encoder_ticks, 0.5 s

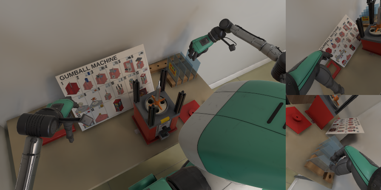R joints 96 63 -93 66 132 -69 -99, 584 -377 137, 25 2 -97, 7 100 4, 0, tips 15 38 124, 24 51 125, 6 52 125, -10 40 64, -21 39 58. L joints 120 91 -85 125 97 -74 11, 431 300 316, 0 0 -100, -91 42 0, 96, tips 15 16 121, 21 -108 123, 4 -110 123, -13 -111 119, -28 -108 100. Torso joints 204. Base. Camera 58 255 925, 48 -29 -83, -50 -86 1
3138,2770,987,2796,3545,1262,926,0,15,38,124,24,51,125,6,52,125,-10,40,64,-21,39,58,3409,3089,1085,3471,3156,1205,2170,96,15,16,121,21,-108,123,4,-110,123,-13,-111,119,-28,-108,100,204,0,0,2048

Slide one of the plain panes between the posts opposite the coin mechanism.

3207,2786,965,2824,3541,1236,971,0,17,55,118,22,43,122,6,44,121,-9,40,59,-21,40,55,3411,3089,1087,3471,3158,1202,2169,96,16,16,121,22,-112,121,4,-110,123,-13,-111,119,-28,-109,99,203,0,0,2048
